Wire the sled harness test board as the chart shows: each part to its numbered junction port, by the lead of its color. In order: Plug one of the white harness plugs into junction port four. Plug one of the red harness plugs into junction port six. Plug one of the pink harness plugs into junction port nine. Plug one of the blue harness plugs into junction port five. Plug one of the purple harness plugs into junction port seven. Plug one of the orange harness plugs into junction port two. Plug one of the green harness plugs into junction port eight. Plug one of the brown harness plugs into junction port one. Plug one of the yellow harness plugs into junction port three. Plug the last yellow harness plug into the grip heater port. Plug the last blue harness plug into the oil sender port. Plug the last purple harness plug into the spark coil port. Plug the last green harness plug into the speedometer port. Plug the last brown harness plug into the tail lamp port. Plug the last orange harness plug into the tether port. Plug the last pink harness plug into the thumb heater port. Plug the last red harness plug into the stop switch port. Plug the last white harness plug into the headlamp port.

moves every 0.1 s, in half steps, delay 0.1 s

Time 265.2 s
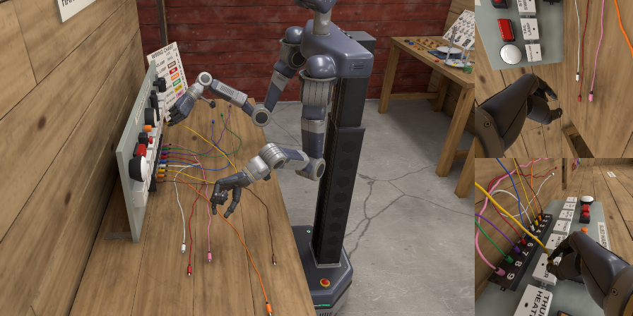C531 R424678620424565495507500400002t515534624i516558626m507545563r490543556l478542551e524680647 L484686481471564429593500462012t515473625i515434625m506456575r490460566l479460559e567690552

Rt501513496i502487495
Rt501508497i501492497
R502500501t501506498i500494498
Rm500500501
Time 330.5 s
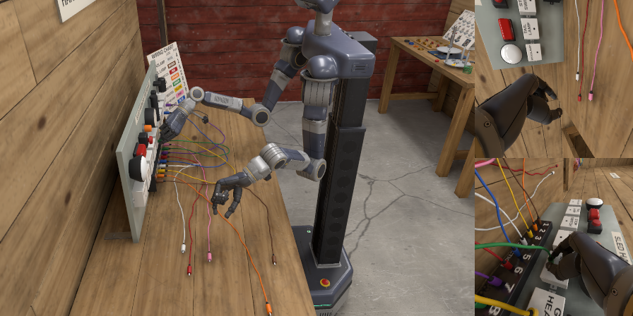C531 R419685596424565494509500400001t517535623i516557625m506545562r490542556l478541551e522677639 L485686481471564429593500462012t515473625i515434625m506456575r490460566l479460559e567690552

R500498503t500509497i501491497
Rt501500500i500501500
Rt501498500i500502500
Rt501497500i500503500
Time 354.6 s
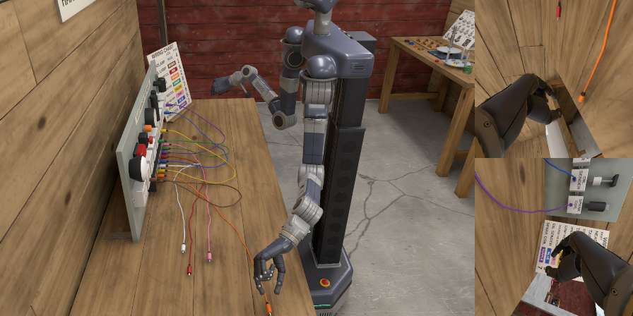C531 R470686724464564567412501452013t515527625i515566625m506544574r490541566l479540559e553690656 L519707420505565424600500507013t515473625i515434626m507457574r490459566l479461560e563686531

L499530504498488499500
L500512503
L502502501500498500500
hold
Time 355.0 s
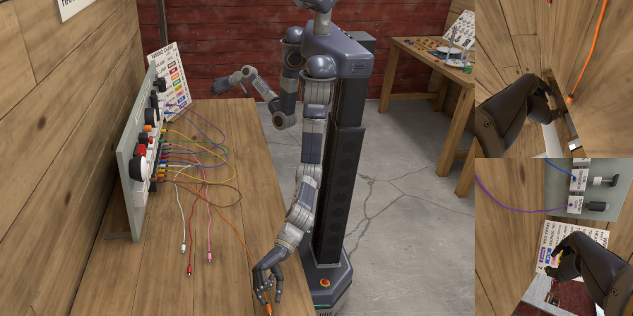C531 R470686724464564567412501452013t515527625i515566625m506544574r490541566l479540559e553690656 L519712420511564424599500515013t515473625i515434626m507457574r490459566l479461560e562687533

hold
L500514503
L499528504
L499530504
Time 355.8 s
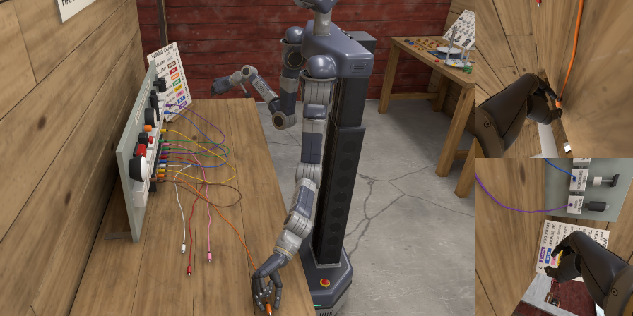C531 R470686724464564567412501452013t515527625i515566625m506544574r490541566l479540559e553690656 L519720421512564424599499515013t515473625i515434626m507457574r490459566l479461560e562687534

L502502501
hold
Lt500494500i500506500
Lt500493500
Li500507500
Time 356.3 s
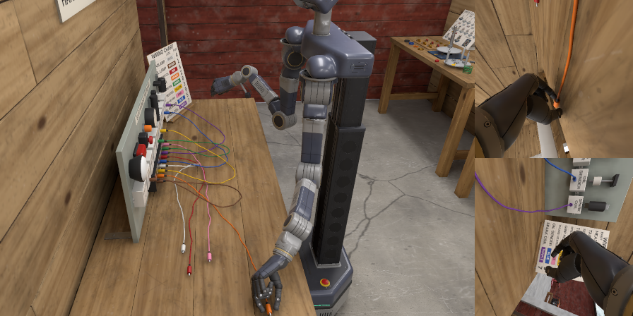C531 R470686724464564567412501452013t515527625i515566625m506544574r490541566l479540559e553690656 L519721421512564424599500515009t515471625i515436626m507457574r490459566l479461560e562687534

Lt500494500i501508500
Lt500494499i501508499
Lt500498499i501505498
Lt501492497i502510496m500500499r500500498l500500499
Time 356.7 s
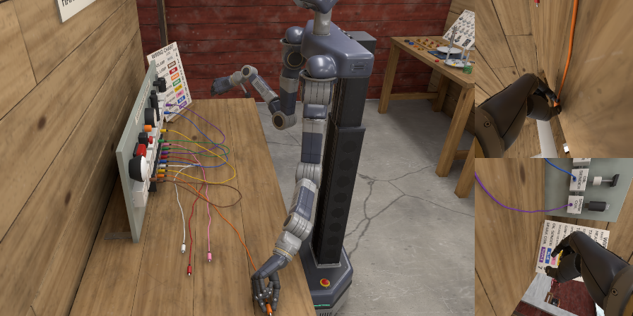C531 R470686724464564567412501452013t515527625i515566625m506544574r490541566l479540559e553690656 L519721421512564424599500515002t515466625i515441627m507457574r490459566l479461560e562687534

Lt502487496i503514495m500500497r500500497l500500497
Lt501491497i501509497l501500497
Lt501490497i501511497m500500497r500500497
Lt501489497i501512496m500500497r500500497l501499497
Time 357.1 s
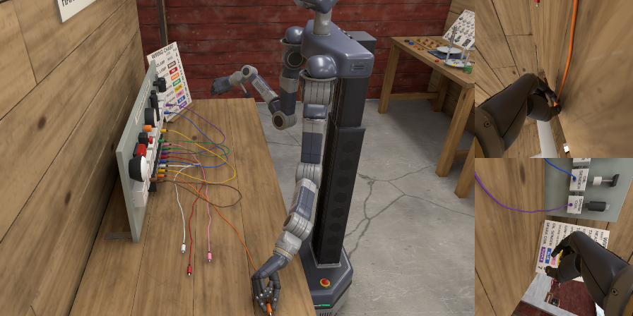C531 R470686724464564567412501452013t515527625i515566625m506544574r490541566l479540559e553690656 L519721421512564424599500515001t515465624i516441626m507456572r491460564l479461557e562687534

Lt501490497i502511496m500500497
Lt501489497i502512496m500500497r499500497
Lt501490497i502510497m500500497r499500497l500500498
Lt501488496i502512496m500500497l500500498
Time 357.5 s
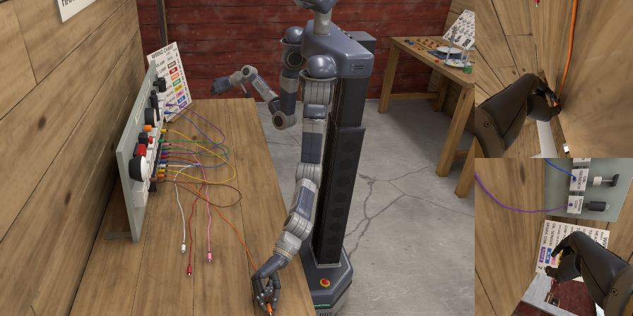C531 R470686724464564567412501452013t515527625i515566625m506544574r490541566l479540559e553690656 L519721421512564424599500515001t515466624i516442626m507456568r490460560l479460554e562687534

L502498501t502486496i503515495m500500497r500499497l500500498
L502484501500504500500t502485495i503516494m500500497l500499498
L503462500500506500500t502490497i502511496m500500497r500499498
L504432498499510502500t501492498i500508497m500499498r500499499l500499499
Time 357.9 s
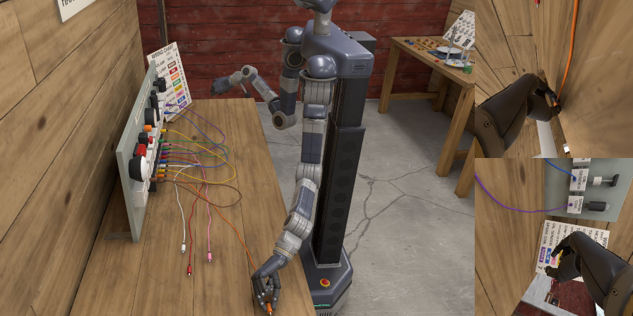C531 R470686724464564567412501452013t515527625i515566625m506544574r490541566l479540559e553690656 L519719421510564424599499513001t515465624i517442626m507456564r490459557l479460552e563687533

L504412501499516502500r500498499l500499500
L503400502500522500500t501491497i501510497m500499500
L501400506500524500500t501489497i502511497e512484459
L495410518500522500500t501487496i502513496
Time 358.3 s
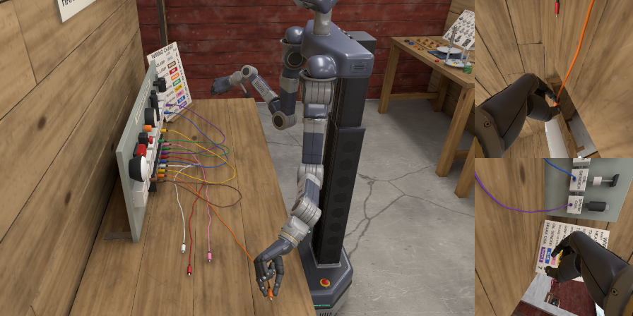C531 R470686724464564567412501452013t515527625i515566625m506544574r490541566l479540559e554690656 L519699421500564423600500500002t515466624i516441626m507455563r490457556l478458551e564685527

L485426536500522500500t501486496i502515495
L470446560502524501500t502485495i503516494l500500499
L459466579502524501500t502483494i503518493
L454476590500524500500
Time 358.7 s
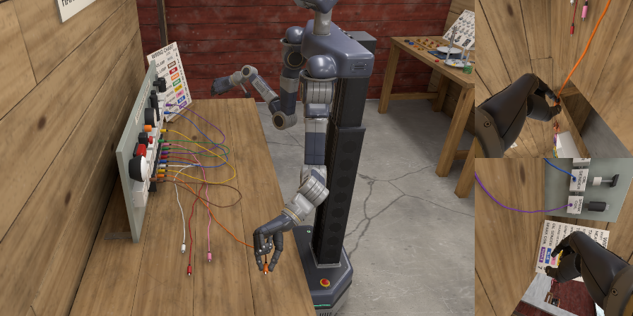C531 R470686724464564567412501452013t515527625i515566625m506544574r490541566l479540559e554690656 L514685431486564425598500482001t515465624i516442626m507455563r490457556l478458551e565685528

L454480593500524500500m500500499
L455482591500524500500
L453482591502524501500
L453480591502524501500
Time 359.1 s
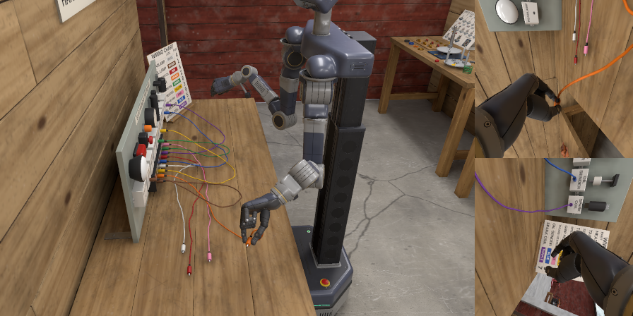C531 R470686724464564567412501452013t515527625i515566625m506544574r490541566l479540559e554690656 L503681451473564428594500465001t515465624i516442626m507455562r490457556l478458551e564687535

L453480591500524500500
L453482591500524500500t502486495i503515494
L454482590500524500500t501491497i502510497
L454482590500524500500t501492498i501508498m500500501
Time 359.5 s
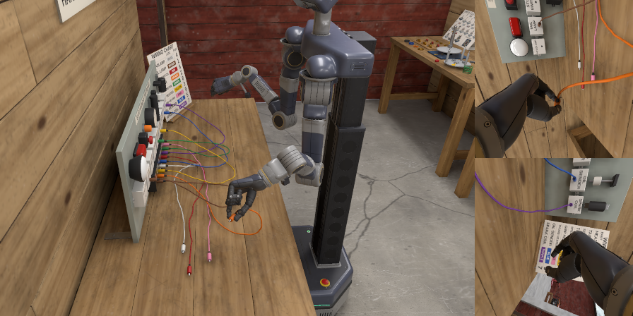C531 R470686724464564567412501452013t515527625i515566625m506544574r490541566l479540559e554690656 L492677472460564434586500448002t515465624i516442626m507455562r490457556l478458551e564688540

L454480590502524501500l501500501
L454484590502524501500
L454486590500524500500
L453492591500524500500
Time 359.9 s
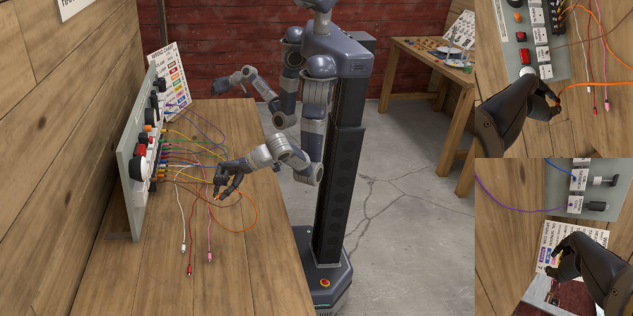C531 R470686724464564567412501452013t515527625i515566625m506544574r490541566l479540559e554690656 L481673492449564442575500434002t515466625i516441626m507455563r490457556l479458551e563689542

L453496591502524501500
L454500590502524501500e498500496
L454500590500524500500e497498490
L452500589500522500500t501491497i502510497
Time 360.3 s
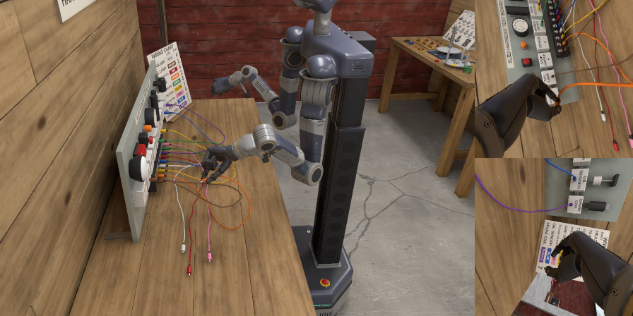C531 R470686724464564567412501452013t515527625i515566625m506544574r490541566l479540559e554690656 L469673513440564453562500421002t515466625i516441626m507455563r490457556l479458551e562689542

L451502590502524501500t501492497i502509497
L453504591502524501500t501491497i502510496
L453502591500524500500t501489497i501511496
L453500591500524500500t501487496i501512496
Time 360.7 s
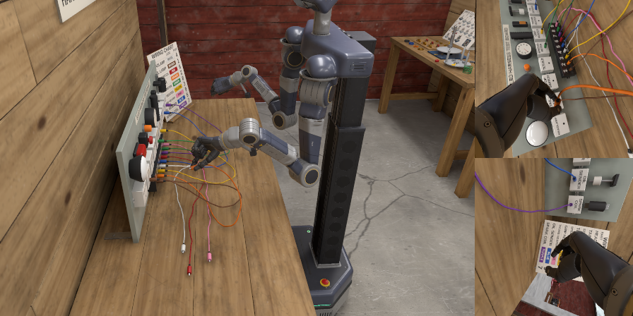C531 R470686724464564567412501452013t515527625i515566625m506544574r490541566l479540559e554690656 L458674534433565464547500412002t515466624i516442626m507455563r490457556l479458551e557687538

L451500590500524503500t502485495i502514495
L451502590500524503500t502484494i503515494
L452502589502524501500t502483494i503517493m500500499
L453502584502524501500
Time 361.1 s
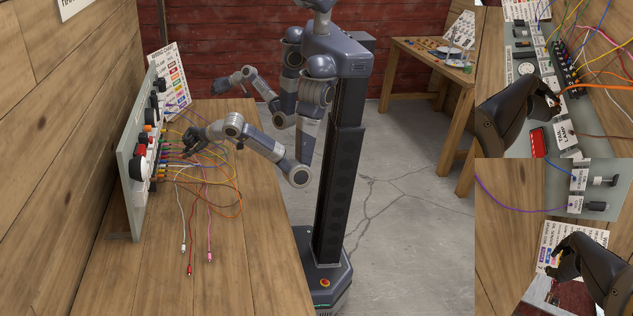C531 R470686724464564567412501452013t515527625i515566625m506544574r490541566l479540559e554690656 L447674555427564477530500405001t515465624i516442626m507455563r490457556l479458551e548684534

L450504578500524500500
L446510560500522500500i503517494
L444514538500520503500
L452512520500514503500
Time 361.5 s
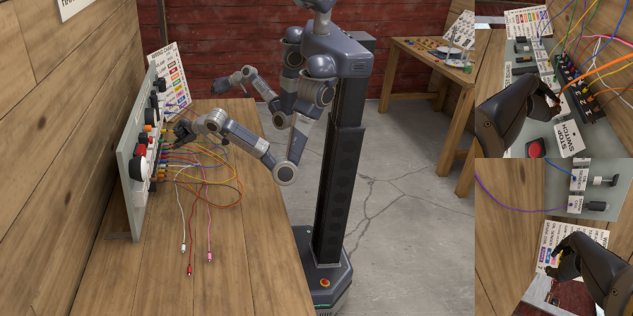C531 R470686724464564567412501452013t515527625i515566625m506544574r490541566l479540559e554690656 L435676571425565489513499401001t515465624i516442626m507455562r490457556l479458551e535679531

L461510510502508501500
L479506502t502486496i502515495l500500499
L494502501t502491498i502510497
L500498500t501492498i501508497
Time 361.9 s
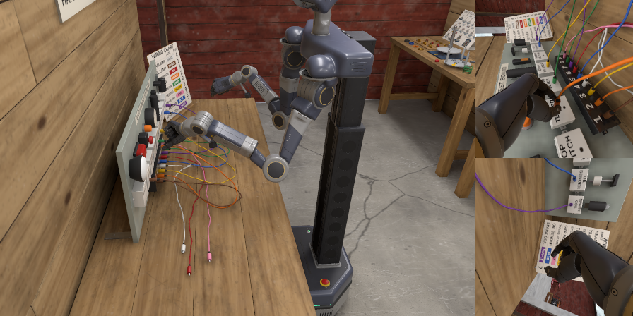C531 R470686724464564567412501452013t515527625i515566625m506544574r490541566l479540559e554690656 L427679573424565494508500400002t515465624i516442626m507455562r490457556l478458551e531677530

Lm500500501l500500501
hold
hold
hold
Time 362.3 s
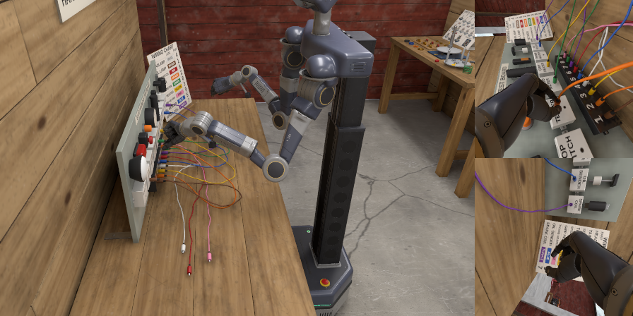C531 R470686724464564567412501452013t515527625i515566625m506544574r490541566l479540559e554690656 L427678573424564494508500400002t515466625i516442626m507455563r490457556l478458551e531677530

hold
hold
L502498497
hold
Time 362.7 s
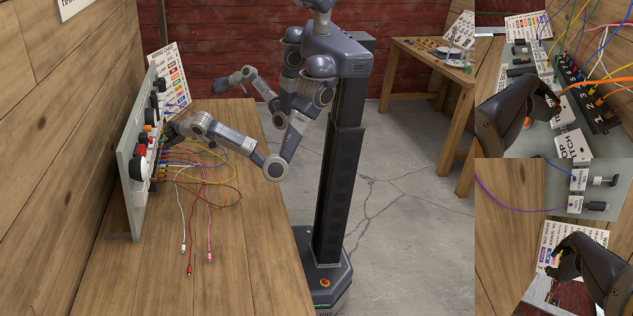C531 R470686724464564567412501452013t515527625i515566625m506544574r490541566l479540559e554690656 L427678573424564494508500400002t515466625i516442626m507455563r490457556l478458551e531677530

hold
hold
hold
hold
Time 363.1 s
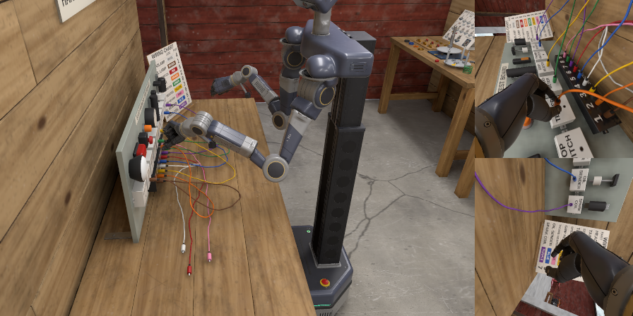C531 R470686724464564567412501452013t515527625i515566625m506544574r490541566l479540559e554690656 L427678573424564494508500400002t515466625i516442626m507455563r490457556l478458551e531677530

hold
hold
hold
L500510500501500498500
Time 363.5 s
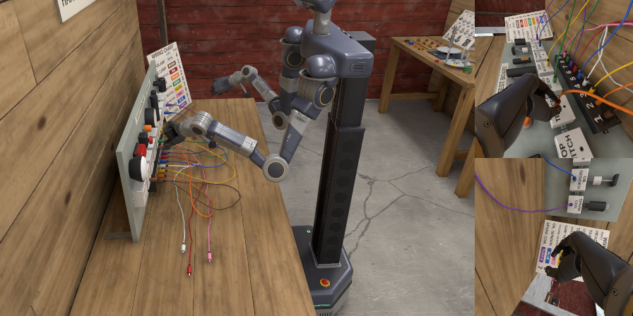C531 R470686724464564567412501452013t515527625i515566625m506544574r490541566l479540559e554690656 L427678573424564494508500400002t515466625i516442626m507455563r490457556l478458551e531677530

L496522499501500496500
L494526501501498496500
L494522501501498496500
L494516501
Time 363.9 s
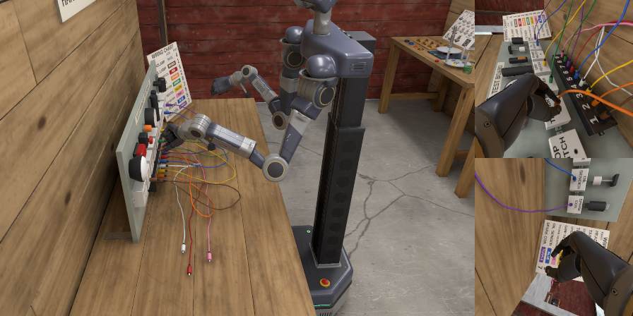C531 R470686724464564567412501452013t515527625i515566625m506544574r490541566l479540559e554690656 L426683573426567494509500400002t515466625i516442626m507455563r490457556l478458551e531677531

L493506500
L496500499
L497498498
L497500498
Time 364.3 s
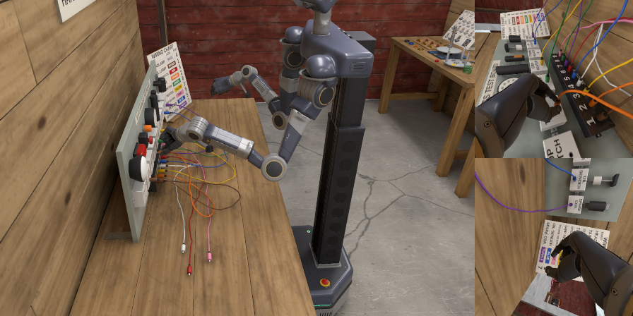C531 R470686724464564567412501452013t515527625i515566625m506544574r490541566l479540559e554690656 L424685573426567494509500400002t515466625i516442626m507455563r490457556l478458551e530676531

L497500500
L496498499
L494496498
L494496498
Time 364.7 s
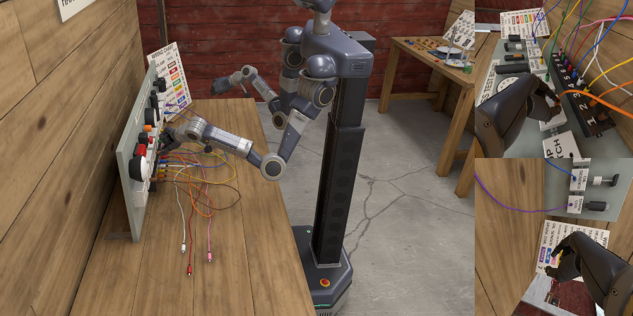C531 R470686724464564567412501452013t515527625i515566625m506544574r490541566l479540559e554690656 L423685573426567494509500400002t515466625i516442626m507455563r490457556l478458551e529676531

L492496497t501489497i501509498
L493498495t501487496i502511497
L493498495t501486495i502513496
Lt501485495i503515494
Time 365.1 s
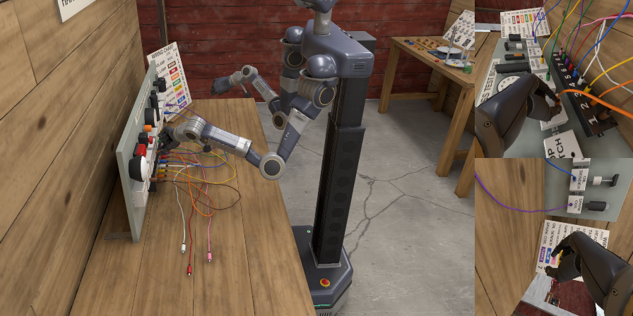C531 R470686724464564567412501452013t515527625i515566625m506544574r490541566l479540559e554690656 L422685573426567494508500400002t516465624i516441626m507455563r490457556l478458551e528675531

Lt500484494i503517493l500500499
Li503518493m500500499
hold
hold
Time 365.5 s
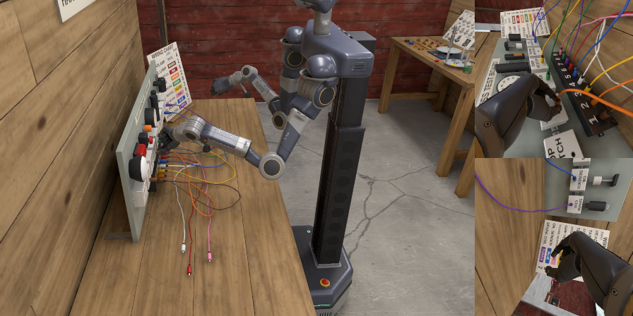C531 R470686724464564567412501452013t515527625i515566625m506544574r490541566l479540559e554690656 L422684573426567494508500400001t517465624i517442626m507455563r490457556l478458551e528675531

L500500500
L503500500t500488496i502513496
L503500500t500496499i500505499
Lt500501500i500499500
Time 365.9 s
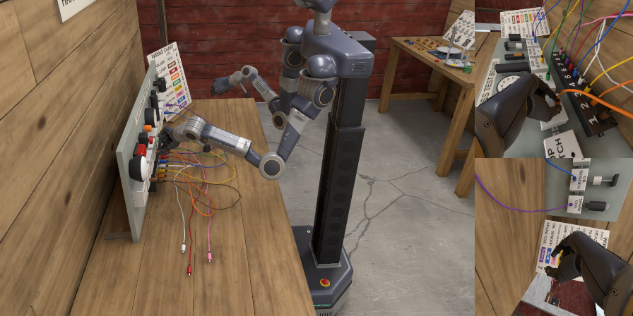C531 R470686724464564567412501452013t515527625i515566625m506544574r490541566l479540559e554690656 L422685573426567494509500400001t516465624i517441626m507455562r490457556l478458551e528675531

Lt500502500i499498500
Lt500503500i500497500
Lt500503500i500497500
hold
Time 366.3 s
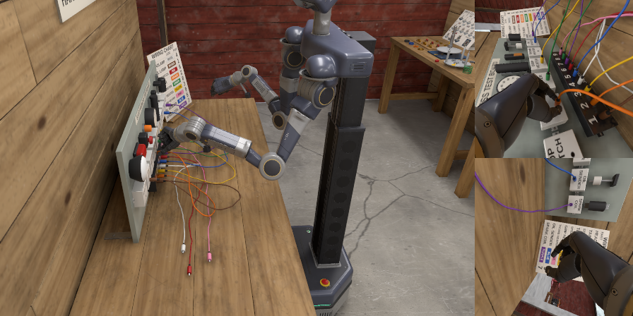C531 R470686724464564567412501452013t515527625i515566625m506544574r490541566l479540559e554690656 L422685573426567494509500400006t516468624i516439626m507455562r490457556l478458551e528675531

hold
Li499499499m500501505r500502503l501501503
Lt499500500m500502507r500501503
Lm499501508r500502507l501502506
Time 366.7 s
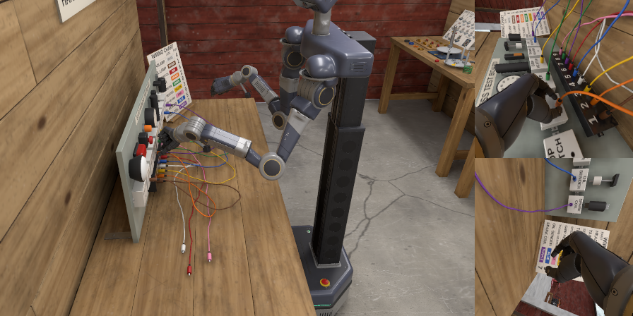C531 R470686724464564567412501452013t515527625i515566625m506544574r490541566l479540559e554690656 L422685573426567494509500400008t516470624i516437625m507456566r490458558l478459553e528675531

Lr500500504l500501503
Lm499499504r500500504
Li500501500m500500502r500500502l500500502
Lm500500502
Lm500500502r500500502
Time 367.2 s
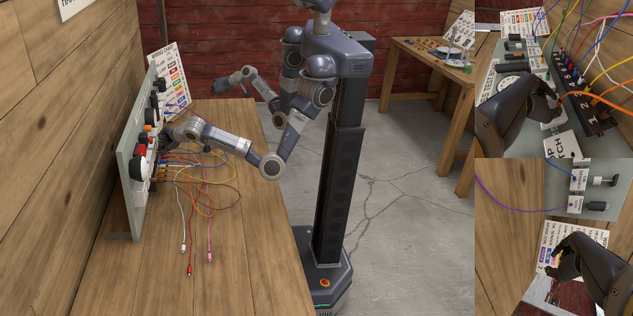C531 R470686724464564567412501452013t515527625i515566625m506544574r490541566l479540559e554690656 L422685573426567494509500400008t515470624i516436625m506457572r490459564l478461557e528675531

L507504500499500504500r500500502l500500502
L511510498499502509500t500496500i500504500r500501502l501500502
L510506497t500495500
Li500505500
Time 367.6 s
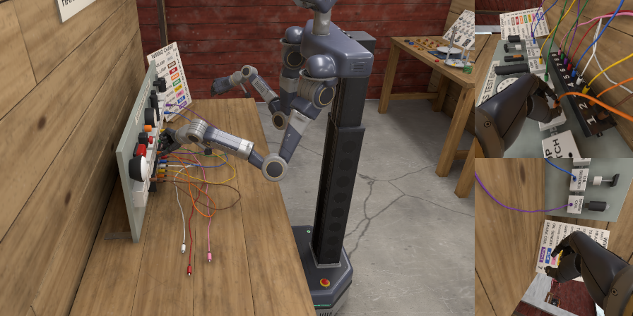C531 R470686724464564567412501452013t515527625i515566625m506544574r490541566l479540559e554690656 L423686572424564494508500400004t515467625i516439625m506456574r490460566l479461559e531677531

Lt499500500i500505500
Lt500495498i501505498
Lt501485495i502514495m500500498r500500497l500500498
Lt503475490i504521490m500500497
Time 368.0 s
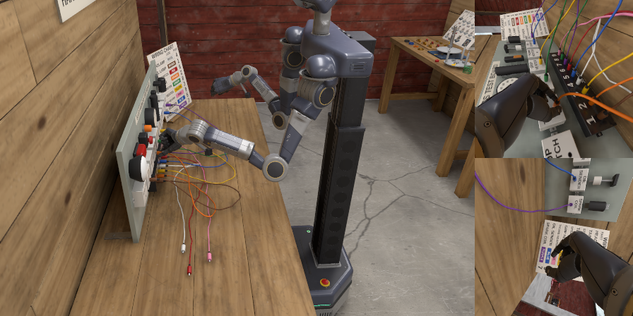C531 R470686724464564567412501452013t515527625i515566625m506544574r490541566l479540559e554690656 L423686573424564494508500400002t515466624i516442625m506456574r490460566l479461559e531677531

Lt503474490i504522490r500500497l500500497
Li505523490m500500497r500500497
L502498501i504523490m500500497r500500497l501499498
L499496502m500500497r500500497l501499498e493494493
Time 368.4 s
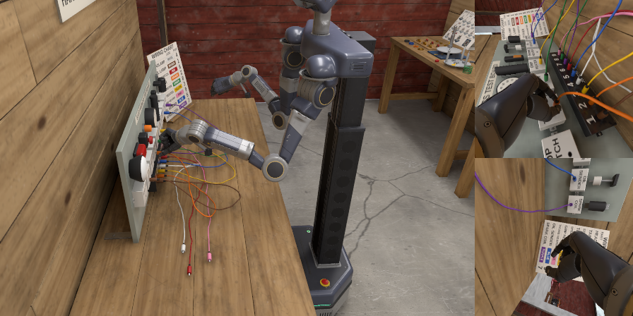C531 R470686724464564567412501452013t515527625i515566625m506544574r490541566l479540559e554690656 L423686573424564494508500400001t515465624i516442625m506456570r490460562l479460556e531677531

L494494498m500500497r500500497l501499498
L491496496
L491496496m500500497r500499497l500500498
hold
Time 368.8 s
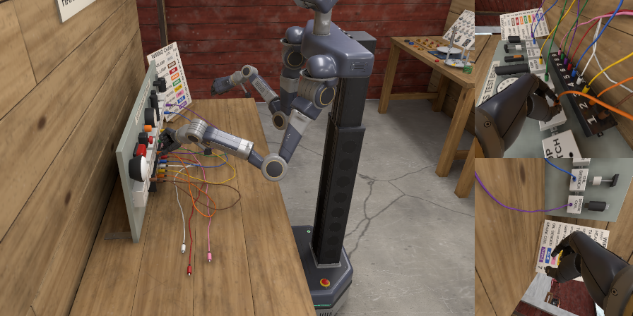C531 R470686724463564567412501452013t515527625i515566625m506544574r490541566l479540559e554690656 L423685573424565494507500400001t517465624i516442625m506456567r491460559l479459554e530676530

L493498495m500500497l500500498
hold
Lt500476490m500499498r499499499l500499499
Lt501471487i505527487m500499498
L492496494t501468485i506530484r499499499l500499499
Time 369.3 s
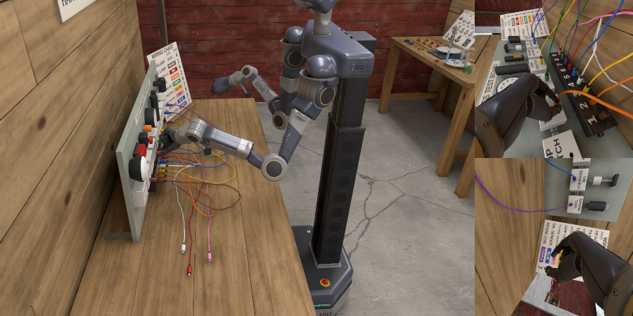C531 R470686724464564567412501452013t515527625i515566625m506544574r490541566l479540559e554690656 L423686573424565494507500400001t517465624i516442625m506455564r490459557l479459552e530676530

L490496493t502468484r500499499
L487496494i506531483
L484496491r500499499
L481496489
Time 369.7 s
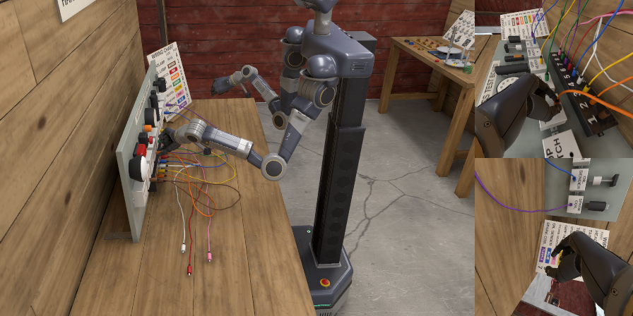C531 R470686724463564567412501452013t515527625i515566625m506544574r490541566l479540559e554690656 L422685573424565495507500400000t518464624i516442625m506455563r490458556l478458551e529675530

L479496488
L484496488
L484496488
hold
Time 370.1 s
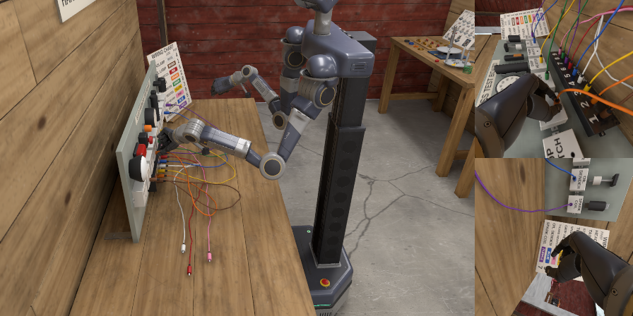C531 R470686724463564567412501452013t515527625i515566625m506544574r490541566l479540559e554690656 L421685572424565495507500400000t518463624i516442625m506455563r490457556l478458551e528675530

hold
L485496490
L495498494
L501498498t501475490i505525489
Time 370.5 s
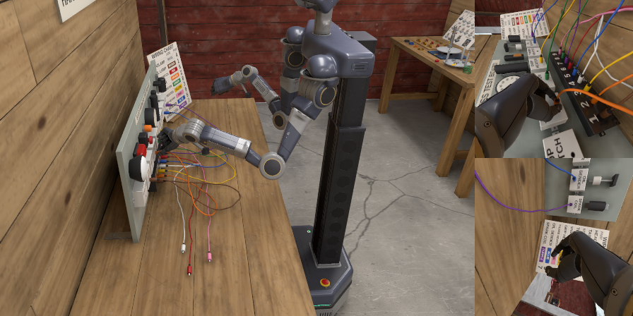C531 R470686724463564567412501452013t515527625i515566625m506544574r490541566l479540559e553690656 L421685573424565495507500400000t518464624i516442625m506455563r490457556l478458551e528675530

L501498498t500491497i501509497
Lt501500500i500499500
Lt501502500i500498500
Lt501503500i500497500
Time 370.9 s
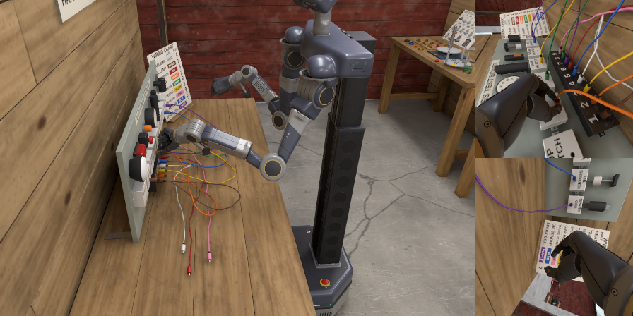C531 R470686724464564567412501452013t515527625i515566625m506544574r490541566l479540559e554690656 L421685572424564494508500400003t518466624i516440625m506455562r490457556l478458551e529675530

L500498500t500503500i500497500
hold
Lt499502500m500500502r500501502l500501501
L506494499t498502500m500501505r500501504l500502504
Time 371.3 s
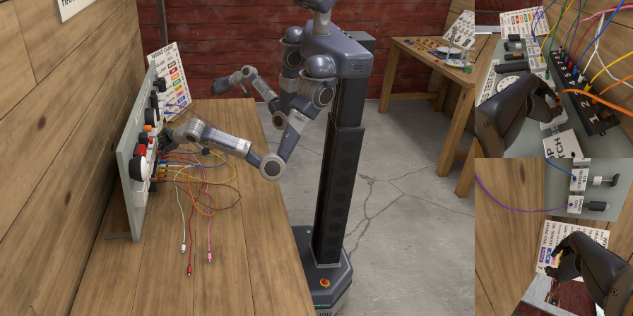C531 R470686724464564567412501452013t515527625i515566625m506544574r490541566l479540559e554690656 L421685573424564494508500400007t518468624i516437625m506455563r490457556l478458551e529675530

L512480501m500503506r500503504l500501503
L517466500t498503500i500499500m500500505r500501506l501501505
L514470500t498502500i499499500m500500502r500501503
L507484500i499499500m500500502r500500502l501501504
